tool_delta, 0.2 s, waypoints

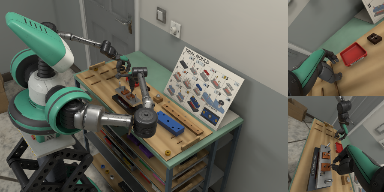R -62 987 1361, -4 99 12, -21 -12 97, 0, tips 15 36 124, 17 54 126, 7 43 70, -10 41 62, -22 39 56. L -125 1052 1625, 0 100 0, -80 0 -60, 38, tips 15 -20 125, 24 -73 125, 6 -73 125, -10 -40 66, -22 -39 59. Base. Camera 1121, 0 61 79, 100 0 0

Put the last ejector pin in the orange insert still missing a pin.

R500499505t501504499i501496499m500500500r500500500l500500500 L500500500500500501499t500500500i500500499m499500500r500500500l500500499 B500500500
